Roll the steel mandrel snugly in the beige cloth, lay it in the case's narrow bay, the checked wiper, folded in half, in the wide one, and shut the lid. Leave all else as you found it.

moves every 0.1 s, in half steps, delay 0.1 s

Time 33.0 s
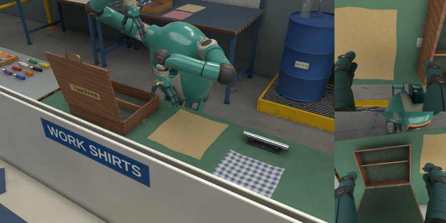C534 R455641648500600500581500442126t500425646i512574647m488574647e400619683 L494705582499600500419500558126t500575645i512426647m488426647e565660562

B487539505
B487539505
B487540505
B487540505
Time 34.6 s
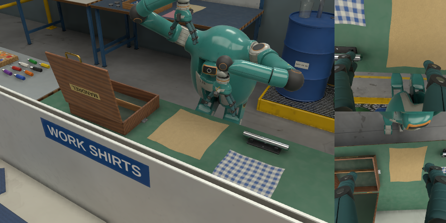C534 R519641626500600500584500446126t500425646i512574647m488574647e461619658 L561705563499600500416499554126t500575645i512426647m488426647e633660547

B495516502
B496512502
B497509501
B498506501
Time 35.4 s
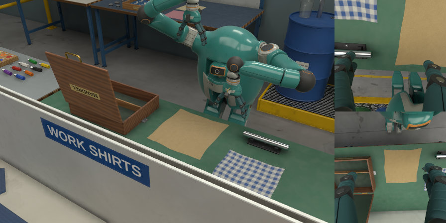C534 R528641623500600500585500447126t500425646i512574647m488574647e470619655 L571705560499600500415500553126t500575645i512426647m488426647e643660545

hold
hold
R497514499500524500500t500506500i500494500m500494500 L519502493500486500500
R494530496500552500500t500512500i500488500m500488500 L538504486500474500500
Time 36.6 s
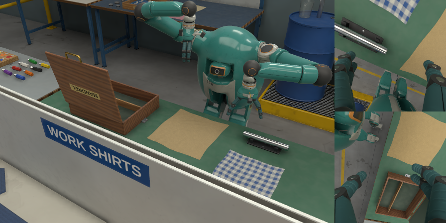C534 R524663620500600499471499404085t500445646i512547647m488547647e466619665 L589706553499600500401499510126t500575645i512426647m488426647e664656552

R489560492498606501500t500509500i500488500m500488500e495500512 L545504483500468500500
R489562492498606501500t500509500i500488500m500488500e496502506 L543504483500468500500
R489560492499606498500t500509500i500495500m500495500e499502503 L543506483500468500500
R489560492499606498500t500509500i500495500m500495500e499504498 L543506483500468500500
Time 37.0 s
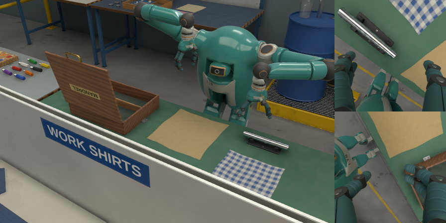C534 R522676618499600500412499453062t500455646i512534647m488534647e465619667 L599707550499600500401499486126t500575645i512426647m488426647e673652558

R488560490498606501500t500511500e500502496 L545504483501468497500
R489562492500606500500t500502499i500496499m500496499e502504490 L545504483502468499500
R491560491500606500500t500511498i500489498m500489498e503502488 L544506481500468500500
R491560491498606501500t500502500i500499500m500499500e505500487 L542504482498468501500
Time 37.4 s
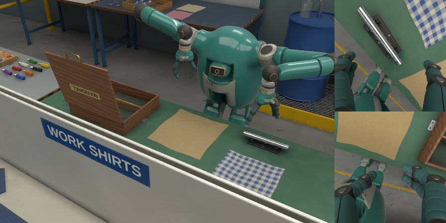C534 R520689616500600501404499529047t500465646i512529647m488529647e465619666 L608709546500600501407500463126t500575645i512426647m488426647e681648565

R489562492498606501500t500511498i500494499m500494499e504504485 L543506483500468500500
R489560492500606500500t500501501i500505501m500505501e504508480 L545504483502468499500
R489560492500606500500e503510479 L545504483499468498500
R488562490500606500500t500497501e503508479 L545504483499468498500
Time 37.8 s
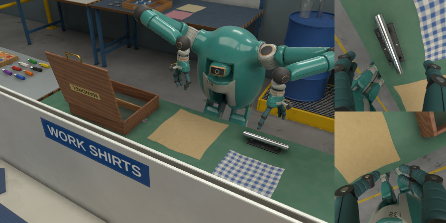C534 R518702614500600501453499588034t500473644i512524646m488524646e466620662 L617710542499600500419500442126t500575645i512426647m488426647e686644572

R489562492500606500500 L543504483500468500500
R489558492498604501500 L543504483500468500500
R490548494498584501500 L543506483500468500500
R493534495500562500500e504506485 L541504484500470500500
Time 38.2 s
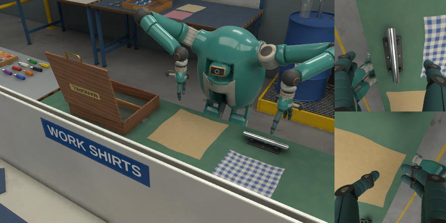C534 R515716613500600501528499596042t500470645i512529647m488529647e466623657 L627711539500600500435500424126t500575645i512426647m488426647e690640578

R496516497500534500500 L526502490500482500500
R499504498
hold
hold
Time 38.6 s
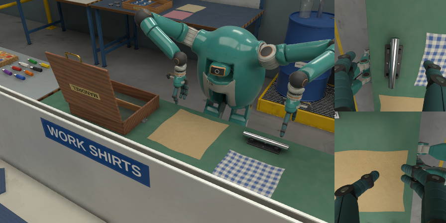C534 R514720612500600501555499584042t500470645i512529647m488529647e467624655 L633711537499600500447500415126t500575645i512426647m488426647e691637581

hold
L490506503t500496500i500504500m500504500
L481514507t500488500i500512500m500512500
L469522510t500488500i500512500m500512500
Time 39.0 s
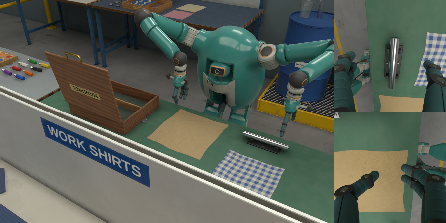C534 R514720612500600501554499584042t500470645i512529647m488529647e467624655 L632712537499600500446500416126t500574646i512427647m488427647e691638581

L462526514499498498500t500490500i500511500m500511500
L460528515t500493500i500511500m500511500
L460530515t500494500i500511500m500511500
L460530515t500494500i500511500m500511500
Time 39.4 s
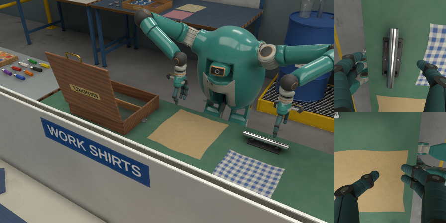C534 R514720612500600501554499584042t500470645i512529647m488529647e467624655 L625717539500600500447500415102t500561646i512442647m488442647e688642575

L462530514t500494500i500511500m500511500
L473530509t500493500i500511500m500511500
L485534505t500492500i500511500m500511500
L495538503t500491500i500512500m500512500
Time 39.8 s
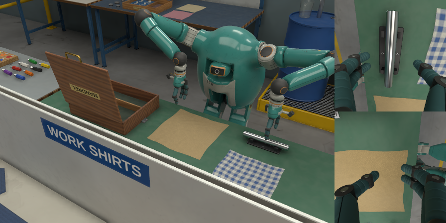C534 R514720612500600501554499584042t500470645i512529647m488529647e467624655 L617723542500600500447500415082t500553646i512455647m488455647e685648569

L499540503t500491500i500510500m500510500
L501538502t500491500i500505500m500505500
L500536500t500492500i500503500m500503500
L500532500t500490500
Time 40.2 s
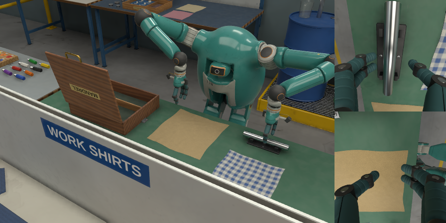C534 R514720612500600501554499584042t500470645i512529647m488529647e467624655 L616732542500600500447500415060t500543646i512466647m488466647e684652566

L500528500t500494499i500507499m500507499
L502524499i500501500m500501500
L500520500t500494499i500504499m500504499
L500516500t500499500i500498500m500498500
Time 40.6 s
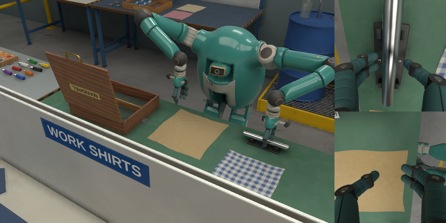C534 R514720612501600501554499584042t500470645i512529647m488529647e467624655 L616738542500600500447500415047t500535645i512470647m488470647e683655565

L500512500t500499500
L500508500
L500502500
hold
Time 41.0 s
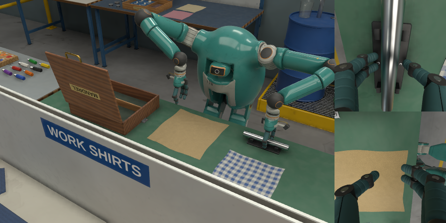C534 R514720612501600501554499584042t500470645i512529647m488529647e467624655 L616741542500600500447500415047t500533645i512469646m488469646e683656565

hold
hold
L500502500
L500504500
L500506500
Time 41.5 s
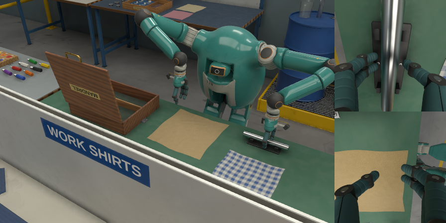C534 R514720612501600501554499584042t500470645i512529647m488529647e467624655 L616741542500600500447500415047t500533645i512469646m488469646e683656565

L500506500
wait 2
L500500500t500492500i500508500m500508500
L500496500t500488500i500511500m500511500
Lt500488500i500512500m500511500
Lt500504500i500511500m500511500
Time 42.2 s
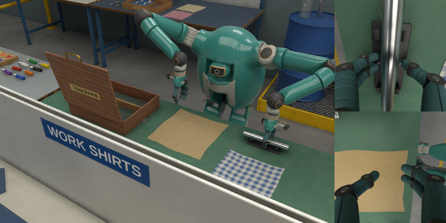C534 R514720612501600501554499584042t500470645i512529647m488529647e467624655 L616741542500600500447500415036t500527645i512474646m488474646e683656565

Lt500497500i500502500m500502500
Lt500487496i500508497m500508497
Lt500474491i500514494m500514494
Lt500473487i500520492m500520492
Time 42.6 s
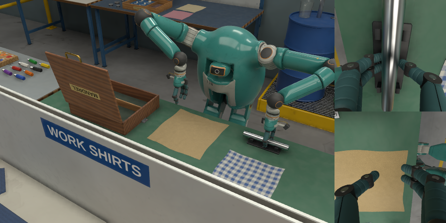C534 R514720612500600501554499584042t500470645i512529647m488529647e467624655 L616741543500600500447500415023t500521645i512481646m488481646e683656565

hold
Lt500476488i500521492m500521492
L500492500i500520492m500520492
L500482500
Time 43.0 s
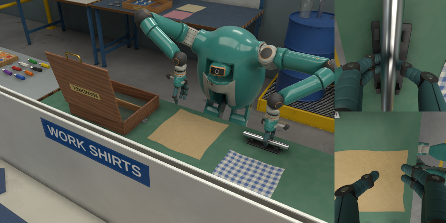C534 R514720612500600501554499584042t500470645i512529647m488529647e467624655 L616741542500600500447500415015t500515643i512483645m488483645e683656565

L500470500t500478489
L498452501
L496440502
L494434501t500480491i500515494m500524490
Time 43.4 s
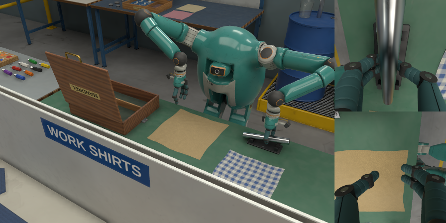C534 R514720611500600501554499584042t500470645i512529647m488529647e467624655 L617737542500600500447500415009t500512642i512488644m488483646e683654566

L485432505t500491497i500507498
L456454519i500504500m500509497e477504480
L427478533t500497500i500502500m500504499e457526458
L407496546502502499500t500500501i500500501m500500501e431546440
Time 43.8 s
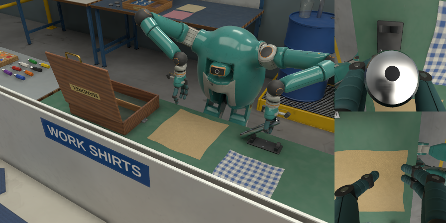C534 R515720612500600501554499584042t500470645i512529647m488529647e467623655 L613724544500600499447499415000t500502640i512496642m488495643e682651566

L397500548t500502502i500498502m500500501e420554437
L393502550t500503502i500498502m500500501e406552439
L393504550t500503502i500497502m500500501e396548446
L393502550t500503502e390542456
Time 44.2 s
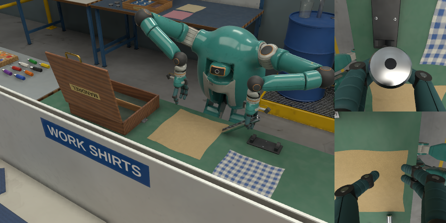C534 R515720612500600501554499584042t500470645i512529647m488529647e467624655 L592724553501600500446500416000t500506642i512494644m488491646e666661553

L393502550i500497501m500502499e383536466
L393502550e380530474
L393502550501502502500t500499500i500498501m500503498e379526484
L395502549t500499500e379520494
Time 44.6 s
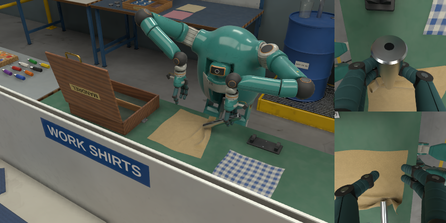C534 R514720612500600501554499584042t500470645i512529647m488529647e467624655 L570725563501600500446501416005t500511645i512491645m488486648e641670545

L395500549i500499501e382514504
L398504550m500505498e384512514
L401508548i500499500e392512521
L415528544e410520526
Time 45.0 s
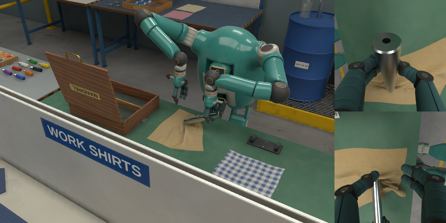C534 R514720612500600501554499584042t500470645i512529647m488529647e467624655 L547727573501600500446501416010t500513647i512490646m488483649e616673545

L433546537t500497499m500506498
L458548527
L477540516498502501500m500505498
L490528507
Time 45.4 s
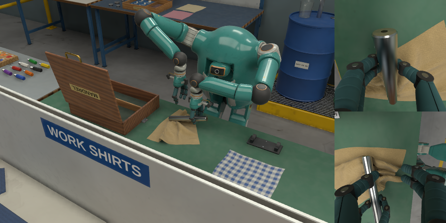C534 R514720612501600501554499584042t500470645i512529647m488529647e467624655 L532736581501600501446501416012t500514647i512486648m488484648e600679550

L497522504
L501516502t500496498
L500514500
L500510500
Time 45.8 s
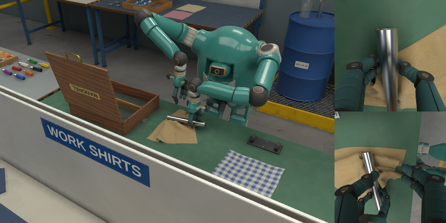C534 R514720612501600501554499584042t500470645i512529647m488529647e467624655 L531742582501600500445500417014t500515647i512484648m488485648e599682551

L500510500m500505499
hold
hold
hold
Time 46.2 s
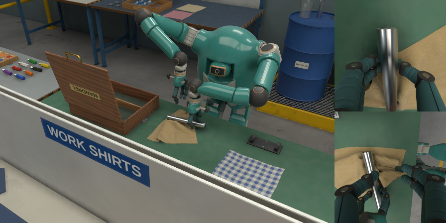C534 R515720612500600501554499584042t500470645i512529647m488529647e467624655 L531743582500600500445500417014t500515646i512484648m488484648e599683552

hold
R490504489
R482510477500498500500
R473516467500496500500
R467520460500494500500
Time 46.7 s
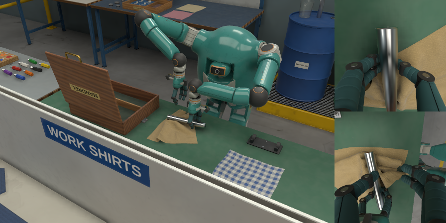C534 R513721610501600501554499584042t500470645i512529647m488529647e467625654 L531743582500600500445500417014t500515646i512484648m488484648e599683551

R466522457498494501500
R470524461498494501500
R481528474
R489530487
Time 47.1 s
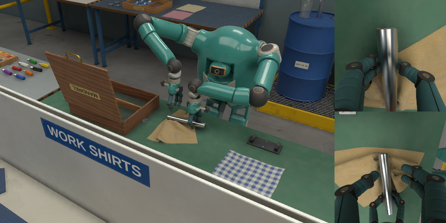C534 R507726601500600501550499587042t500470645i512529647m488529647e466630651 L531743582500600500445500417014t500515646i512484648m488484648e599683551

R496526495
R499520498e505504488
R499512498
hold
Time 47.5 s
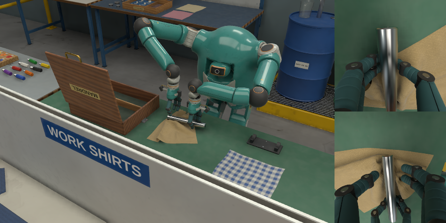C534 R505732599500600501550499587042t500470645i512529647m488529647e466633648 L531743582500600500445500417014t500515646i512484648m488484648e599683551

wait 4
R497500499
hold
hold
hold
R497510499
R497518499
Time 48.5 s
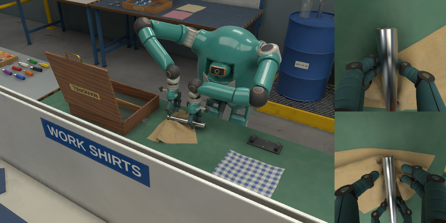C534 R505732599500600500550500587042t500470645i512529647m488529647e466633648 L531743582500600500445500417014t500515646i512484648m488484648e599683551

R497526499
R499528498
R499526498
R497522499
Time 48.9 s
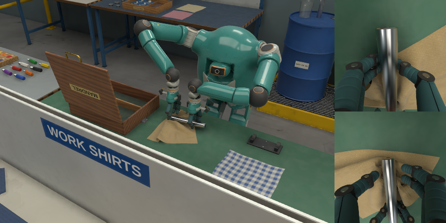C534 R505737599500600500550499587042t500470645i512529647m488529647e466635646 L531743582500600500445500417014t500515646i512484648m488484648e599683551

R497518499
R499514498
R500508500
hold
